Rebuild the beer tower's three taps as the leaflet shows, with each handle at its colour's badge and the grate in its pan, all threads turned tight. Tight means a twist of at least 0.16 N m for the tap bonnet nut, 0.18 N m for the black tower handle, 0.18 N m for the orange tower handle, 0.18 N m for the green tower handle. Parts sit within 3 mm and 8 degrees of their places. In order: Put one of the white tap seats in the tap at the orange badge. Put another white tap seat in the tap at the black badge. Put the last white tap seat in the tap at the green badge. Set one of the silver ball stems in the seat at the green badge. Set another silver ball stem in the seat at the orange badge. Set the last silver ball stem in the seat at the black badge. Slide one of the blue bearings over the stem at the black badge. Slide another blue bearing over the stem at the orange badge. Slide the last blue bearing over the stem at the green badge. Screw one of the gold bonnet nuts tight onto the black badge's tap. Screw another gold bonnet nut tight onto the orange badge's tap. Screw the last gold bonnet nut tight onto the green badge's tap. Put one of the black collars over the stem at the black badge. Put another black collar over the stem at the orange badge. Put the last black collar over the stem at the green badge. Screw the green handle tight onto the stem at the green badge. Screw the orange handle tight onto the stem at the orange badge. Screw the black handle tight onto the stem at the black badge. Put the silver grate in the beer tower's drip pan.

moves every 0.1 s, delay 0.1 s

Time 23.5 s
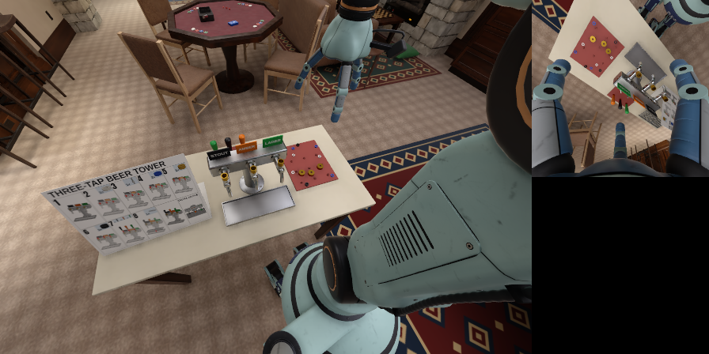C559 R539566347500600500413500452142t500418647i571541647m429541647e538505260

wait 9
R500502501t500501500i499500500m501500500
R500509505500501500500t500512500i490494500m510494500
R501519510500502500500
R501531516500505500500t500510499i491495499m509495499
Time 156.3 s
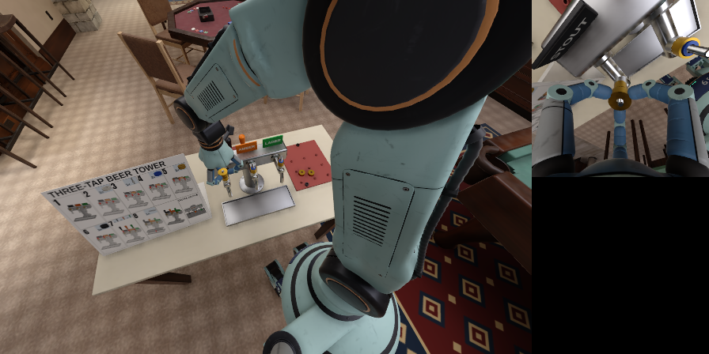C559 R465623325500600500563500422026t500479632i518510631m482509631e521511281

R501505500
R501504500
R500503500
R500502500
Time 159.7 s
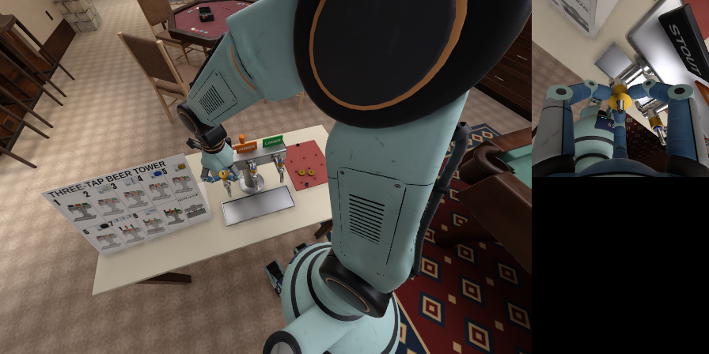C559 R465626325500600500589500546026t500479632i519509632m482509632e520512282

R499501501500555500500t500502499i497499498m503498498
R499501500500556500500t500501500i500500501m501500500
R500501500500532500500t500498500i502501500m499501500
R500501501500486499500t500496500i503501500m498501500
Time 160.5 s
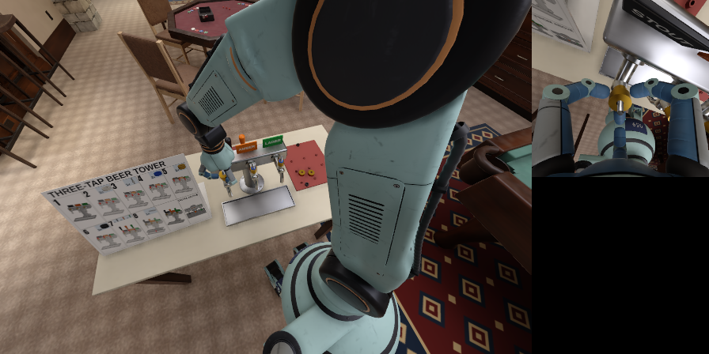C559 R465626325500600500595500531032t500475632i522511632m479511632e520512282

R500500500500445500500
R500500500500445500500i500502501
R500500500500444500500t500500501m500501501
R500500500500445500500
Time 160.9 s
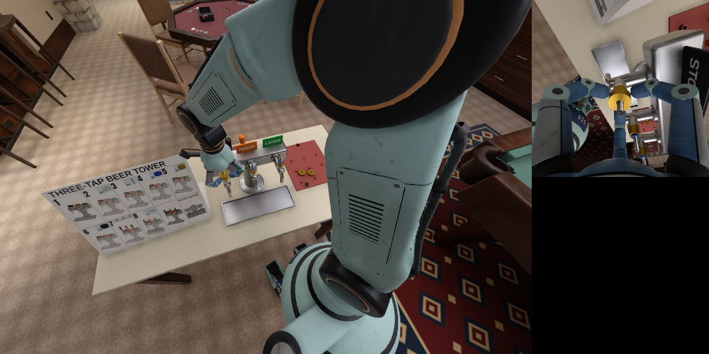C559 R465626325500600500541500591033t500475632i521512632m478512632e520512282

R500500500500445500500
R500500500500445500500
R500500500500444500500
R500500500500445500500
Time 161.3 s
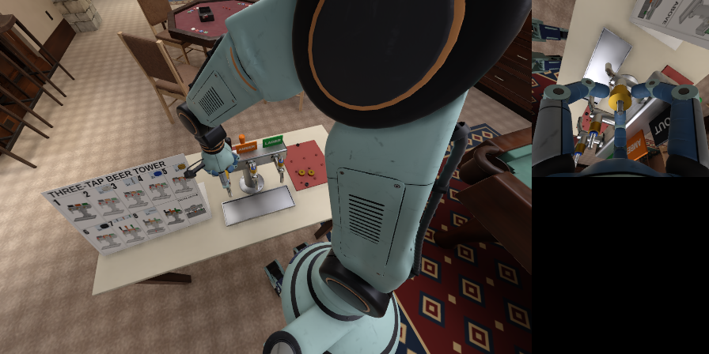C559 R465626325500600500460500592034t500475633i521513632m478512633e520512282

R500500500500444500500
R500500500500444500500
R500500500500444500500
R500500500500445499500
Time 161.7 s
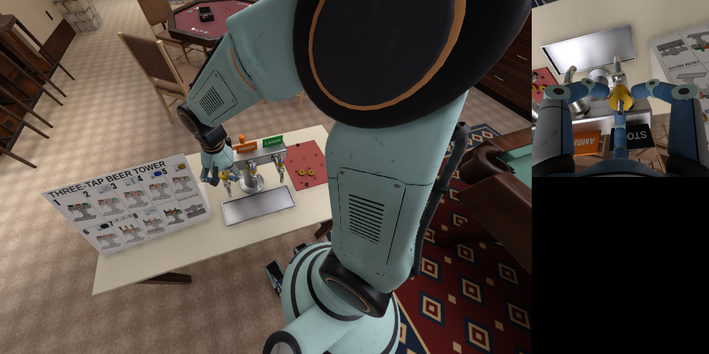C559 R465626325500600500405500532034t500475633i521513633m478512633e520512282

R500500500500445499500
R500500500500444500500
R500500500500444500500
R500500500500444500500
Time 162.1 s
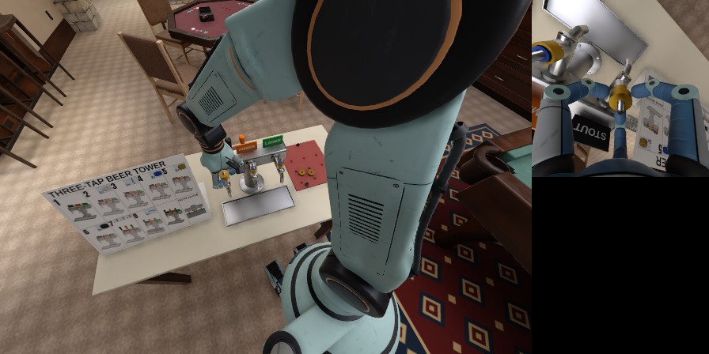C559 R465626325500600500412500452034t500475633i521513633m478512633e520512282

R500500500500444500500
R500500500500444500500
R500500500500444500500
R500500500500444501500
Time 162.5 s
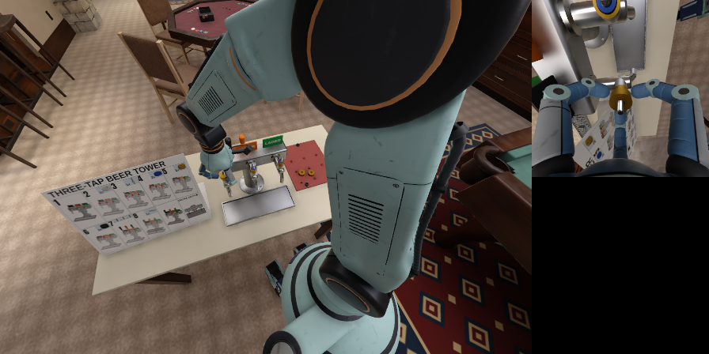C559 R465626325500600500477500403034t500475633i521513633m478512633e520512282

R500500500500444501500t500505500i496497500m505498500
R500500500501446500500
R500500500501457500500t500505500i496497500m505497500
R500500500500479500500t500499499i499499499m501499499
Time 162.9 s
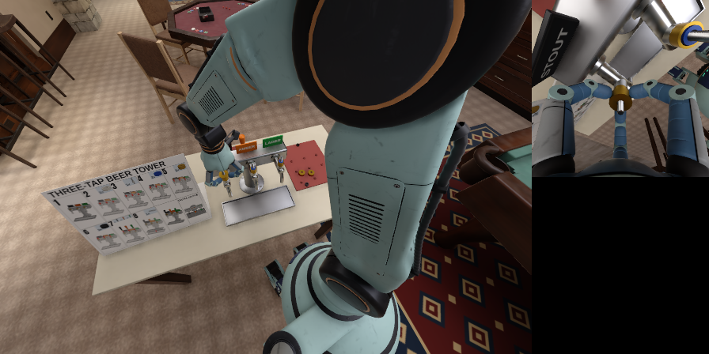C559 R465626326500600500555500416028t500479633i519511633m481511633e520512282

Rt500501498i496498497m504498497
Rt500504497i494496496m507497495
Ri493496495m508496495
R500500500500512500500i493496496
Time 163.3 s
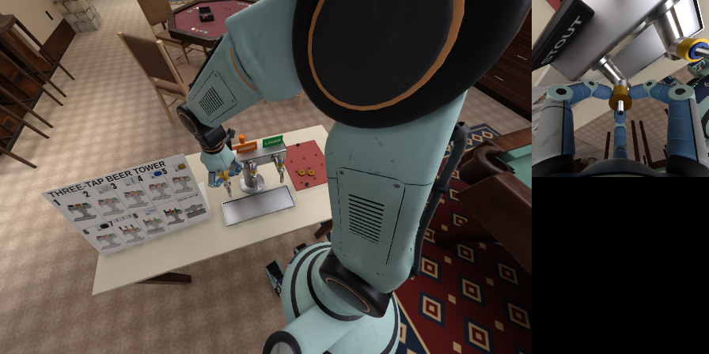C559 R465626325500600500563500422027t500479632i518511632m481510632e520512282

R500500500500534500500
R500500500500550500500
R500499500500555500500
R500499500500556500500
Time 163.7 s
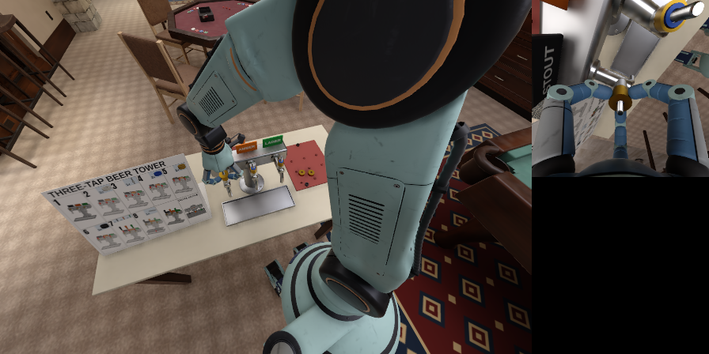C559 R465626325500600500514500401026t500479632i519510632m482511632e520512282

R500500501500556500500
R500500501500556500500
R500499500499556500500
R500500500499555500500
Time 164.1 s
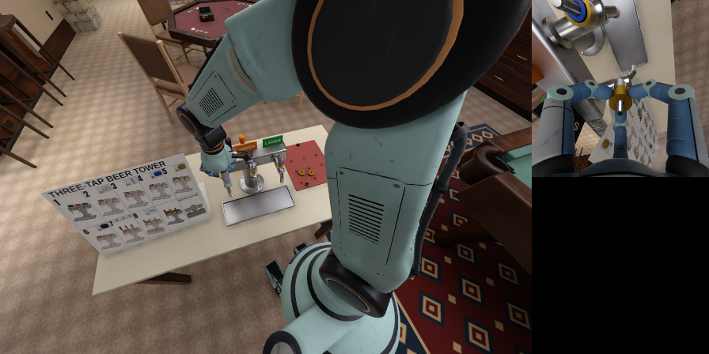C559 R465626326500600501436501423026t500479632i519510632m482511632e520512282

R500500500500556500500
R500499500500556500500
R500500500500555500500
R500500500500556500500
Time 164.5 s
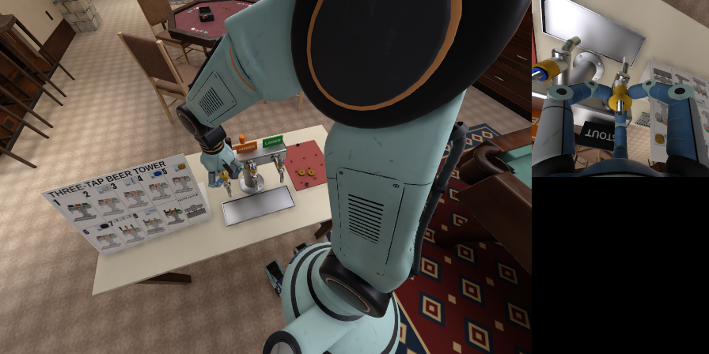C559 R465626325500600500400500496026t500479632i519510632m482511632e520512282

R500499500500555500500
R500500500500556500500
R500500500500556500500
R500499500500555501500
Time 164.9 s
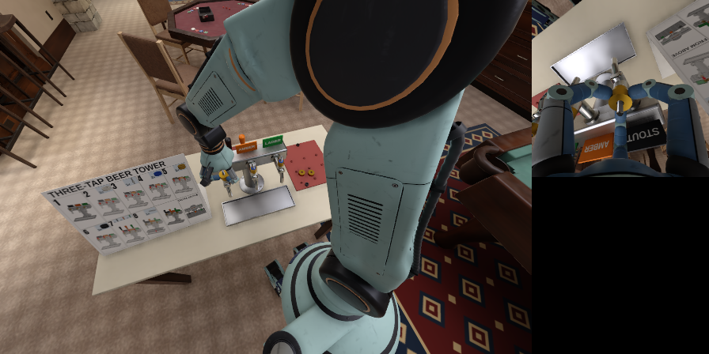C559 R465626325501600500429500571026t500479632i519509632m482511632e520512282

R500500500500556501500
R500500500500556500500
R500499500499555500500
R500500500500555500500t500504498i492498497m505495497
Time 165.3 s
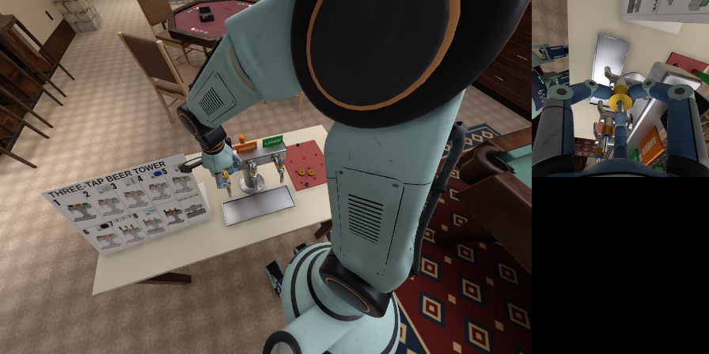C559 R465626325500600500505500600026t500479632i519509632m482511632e520512282

R500500500500556500500
R500499500500556500500
R500500500500556500500
R500500500500556500500
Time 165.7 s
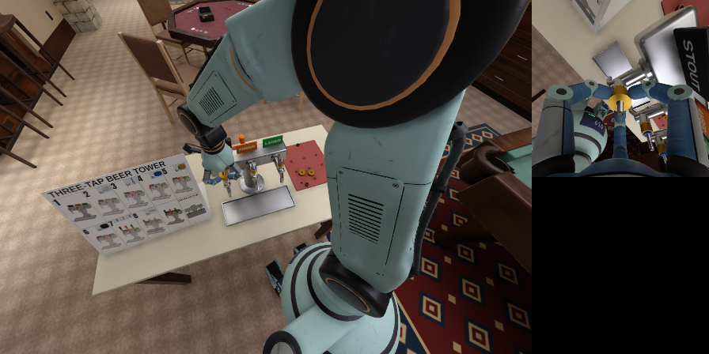C559 R465626325500600500577500564026t500479632i518510632m481510632e520512282

R500500500500556500500
R500500500500555500500t500502499i496499498m503498498
R500500500500555500500t500500501i500499500m501500500
R500500500500531500500t500498500i502501500m498501500
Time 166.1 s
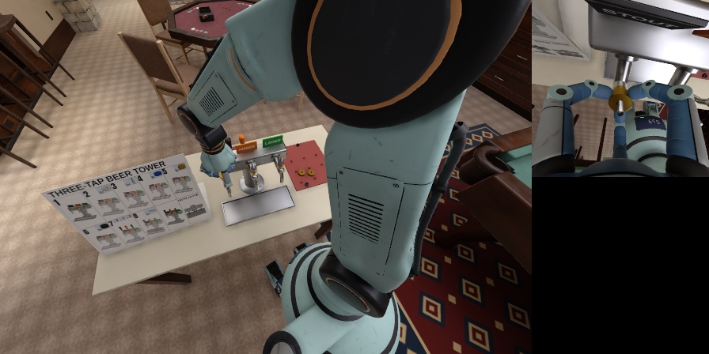C559 R465626325500600500599500486026t500479632i518510632m481510632e520512282

R500500500500487500500t500496500i503502500m497501500
R500500500500456500500
R500500500500446500500
R500500500500445500500i501501500m499501500
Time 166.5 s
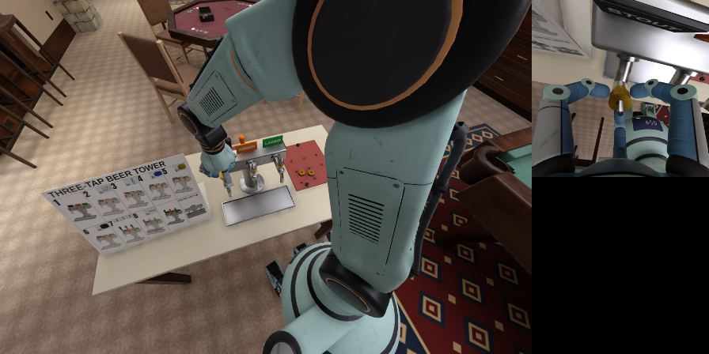C559 R465626325500600500599500511033t500475632i521512632m478511633e520512282

R500500500500445500500i501501500
R500500500500444500500
R500500500500445500500
R500500500500444500500
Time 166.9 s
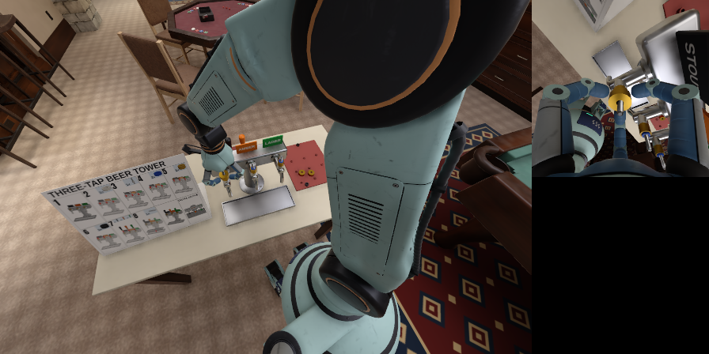C559 R465626325500600500559500581035t500474632i522513633m478512633e520512282

R500500500500444500500
R500500500500445500500
R500500500500444500500
R500500500500444500500
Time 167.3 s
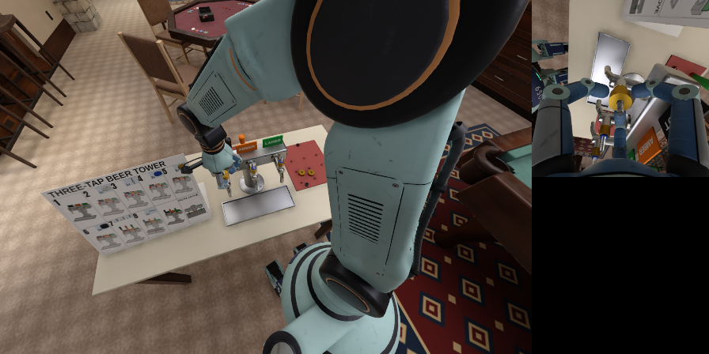C559 R465626325500600500480500598035t500474632i522513633m478512633e520512282

R500500500500445500500
R500500500500445500500
R500500500500444500500
R500500500500444500500
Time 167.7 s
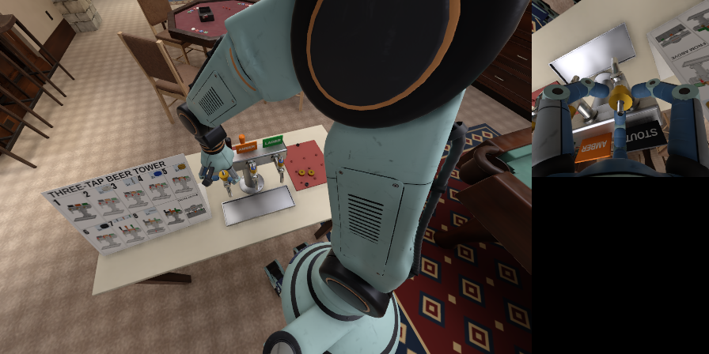C559 R465626325500600500414500551035t500474632i522513633m478512633e520512282

R500500500500444500500
R500500500500444500500
R500500500500444500500
R500500500500445500500
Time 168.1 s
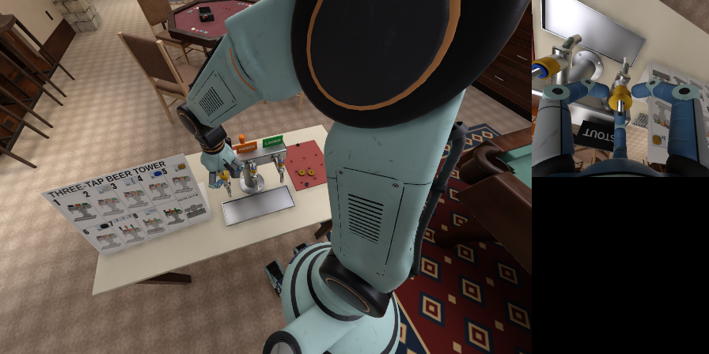C559 R465626325500600500405500470035t500474632i522513633m478512633e520512282

R500500500500445500500
R500500500501445500500
R500500500501445500500
R500500500500444500500
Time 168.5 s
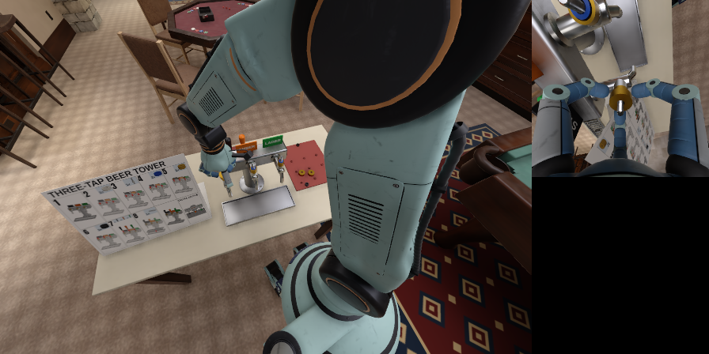C559 R465626325500600500457500410035t500474632i522513633m478512633e520512282

R500500500500444500500
R500500500500445500500t500505500i496498500m505498500
R500500500500445500500
R500500500500457500500t500505500i496498500m505498500
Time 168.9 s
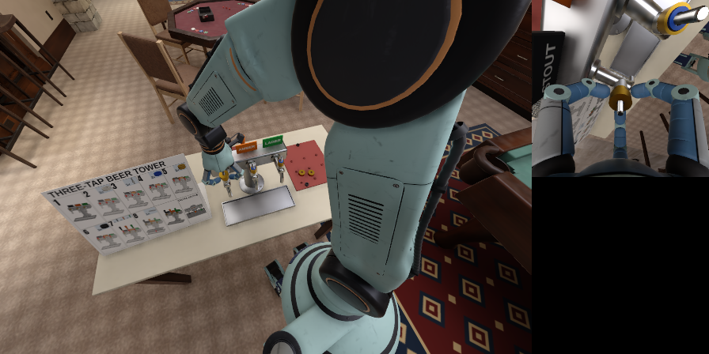C559 R465626325500600500539500408031t500477632i520512633m480511633e520512282

R500500500500480500500t500499500i496497500m500500499
R500500500500494500500t500500499i498498498m503498498
Rt500502498i496497497m506497497
Rt500503498m506497497
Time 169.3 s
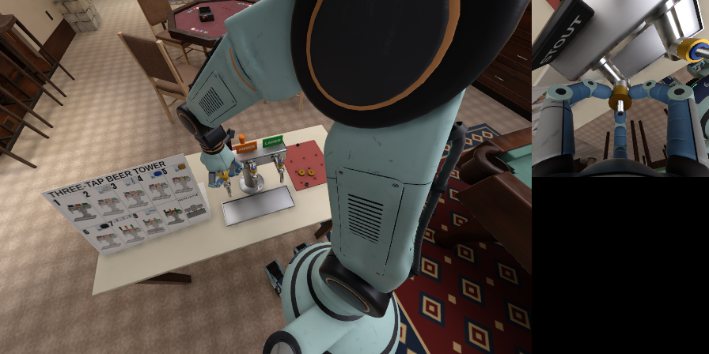C559 R465626325500600500564500423027t500478632i518511633m481510633e520512282

R500500500500513500500
R500500501500535500500
R500500501500550500500
R500500500500555500500i495498497
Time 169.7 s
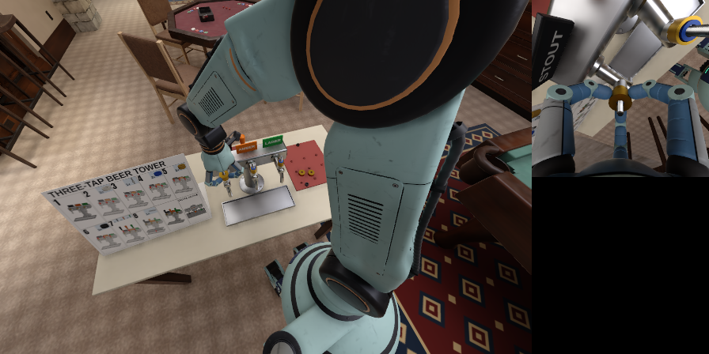C559 R465626325500600500534500406026t500479632i518510632m482511632e520512282

R500500500500556500500t500503499m505496497
R500500501500556500500i494497496m506495496
R500500501500555500500t500504498
R500500500500555500500i493497496
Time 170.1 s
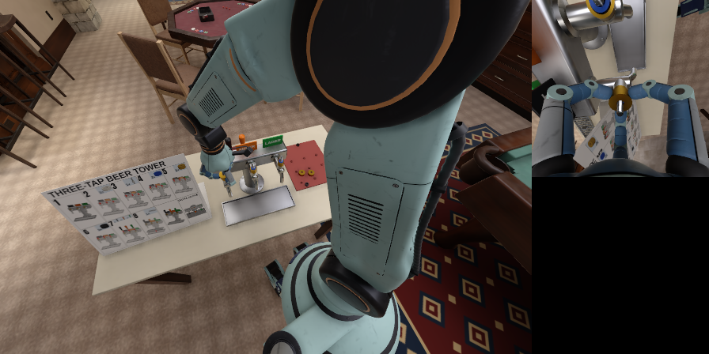C559 R465626325500600500453500412026t500479632i518510632m482511632e520512282

R500499500500556500500
R500499501499555500500
R500500501499555500500
R500500500500556500500
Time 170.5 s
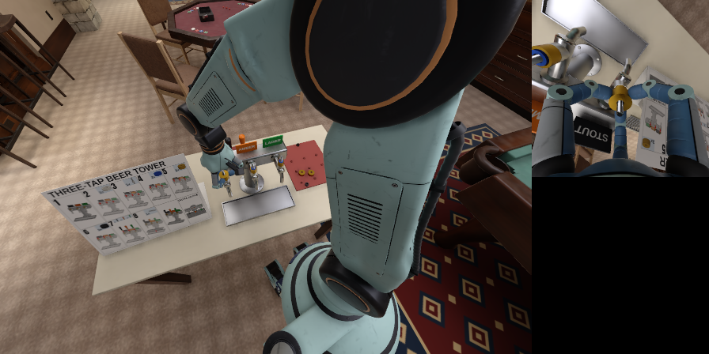C559 R465627325500600500403500475026t500479632i518510632m483510632e520512282

R500499500500556500500
R500499500500556500500
R500500500500555500500
R500500500500556500500
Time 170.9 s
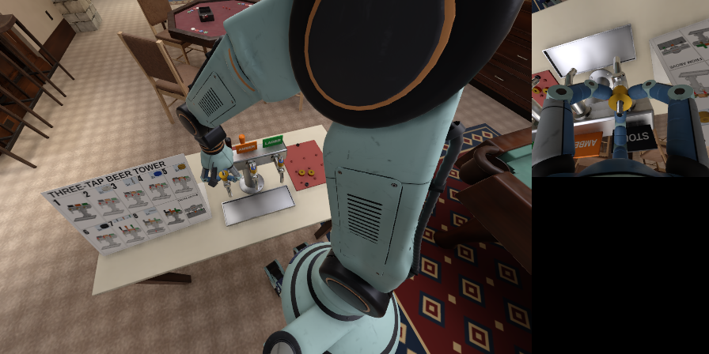C559 R465627325501600500416500554026t500479632i518510632m482510632e519512282

R500499500500556500500
R500499500500555500500
R500500500500555501500
R500500500500555501500
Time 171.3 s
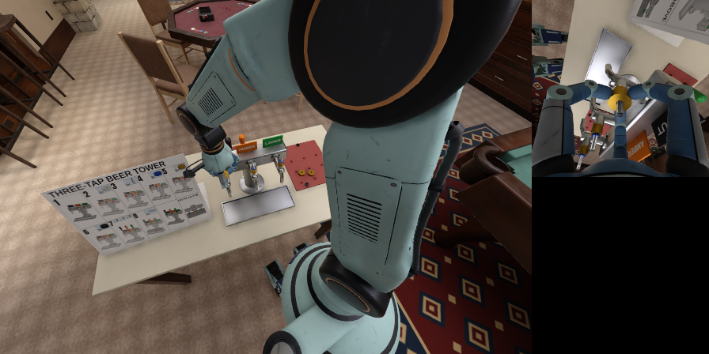C559 R465627325500600500484500599025t500479632i518510632m482510632e519512282

R500499500500556500500m505495497
R500500500500556500500
R500500500500555500500
R500499500500556500500
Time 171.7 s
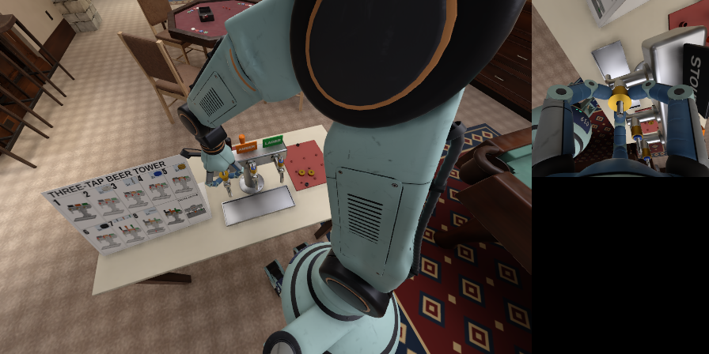C559 R465627325500600500563500578025t500479632i518510632m482510632e520512282

R500500500500555500500
R500500500500556500500
R500499500500555500500t500502499i497498498m503498498
R500500500500555500500t500499500i500499500m501500500
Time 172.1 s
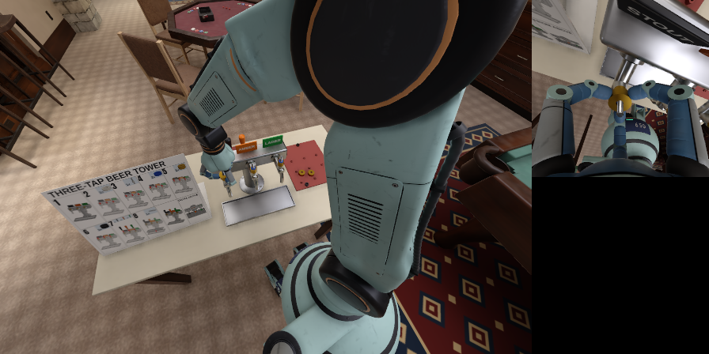C559 R465627325500600500600500506026t500479632i518510632m482510632e520512282

R500500500500530500500t500498500i502501500m498501500
R499500500500487500500t500497500i503502500m497501500
R499500500500456500500
R500500500500445500500
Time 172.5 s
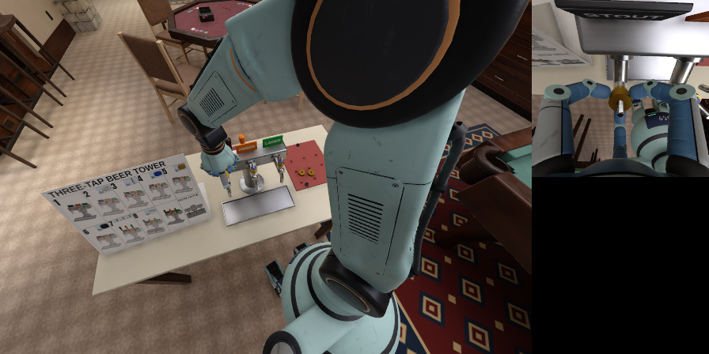C559 R465627325500600500600500490031t500476632i520511632m479511633e520512282

R501500500500444500500
R500500500500445500500m499501500
R500500500500445500500i501501500
R500500500500444500500
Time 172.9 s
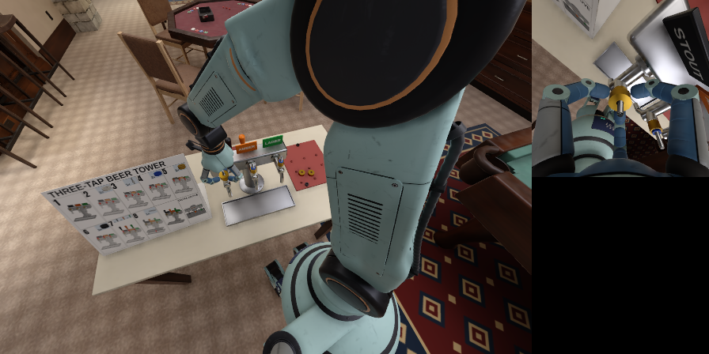C559 R465627325500600500574500567033t500475632i521512632m478512633e520512282

R500500500500444500500m500501500
R500500500500445500500
R500500500500445500500t500499501
R500500500500444500500
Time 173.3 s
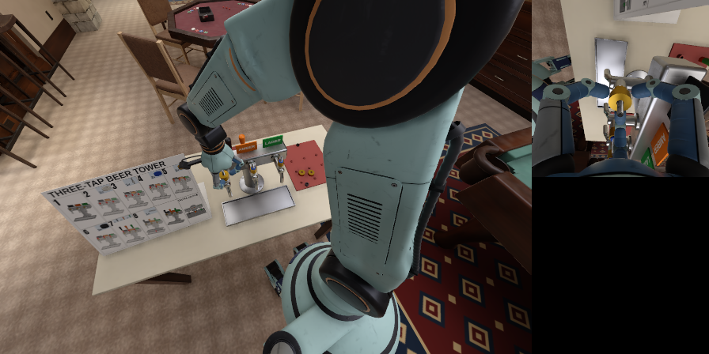C559 R465627325500600500500500600034t500475632i522513632m478513633e519512282

R500500500500445500500
R500500500500443500500
R500500500500444500500t500505500i496498501m504497500
R500500500500445500500
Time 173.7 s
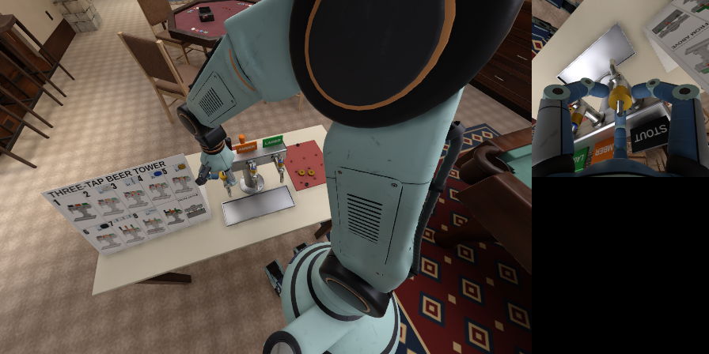C559 R465627325500600500426500567035t500474633i522513632m478513633e519512282

R500500500500458500500t500505500i496498500m505497500
R500500500500479500500t500499499i499499499m501500499
R500500500500494500500t500501499i497498498m503499498
Rt500503497i495496496m506497496
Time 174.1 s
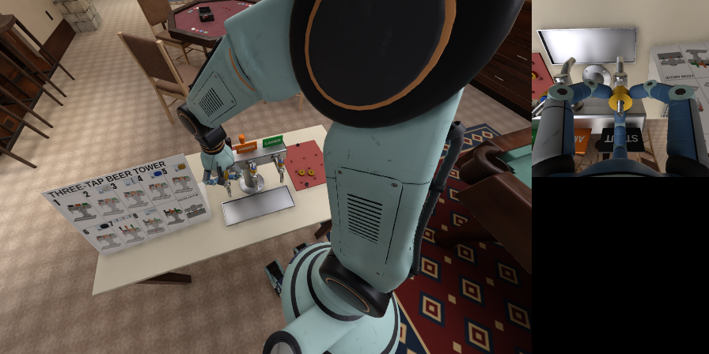C559 R465627325500600500403500524028t500478633i519511633m481510633e519512282

Rt500505497i493495495m508496495
R500500500500513500500t500508495i488493492m512494492
R500500500500535500500t500512493i483490488m517491488
R500499500500550500500i482490487m517490487
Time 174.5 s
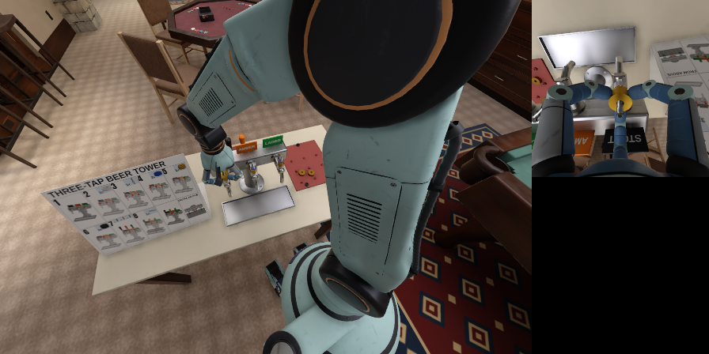C559 R465627325500600500407500537025t500479631i518510632m483510631e519512282

R500499500500555500500t500512493
R500499500500555500500
R500499500500555500500i483491488
R500499500500556500500
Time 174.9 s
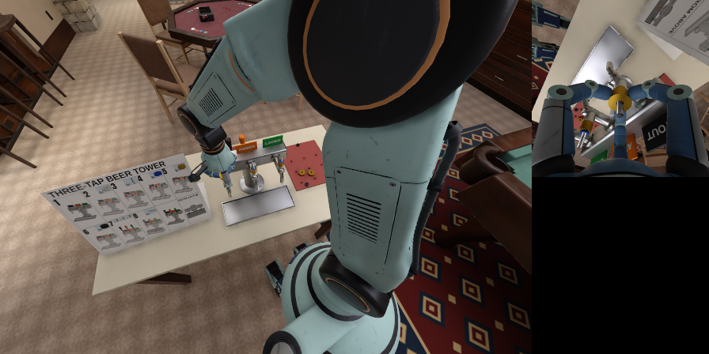C559 R465627325500600500463501593024t500479631i517509631m483509631e519512282

R500499500500556500500
R500499500500549500500
R500499500500537500500
R500499500500528500500
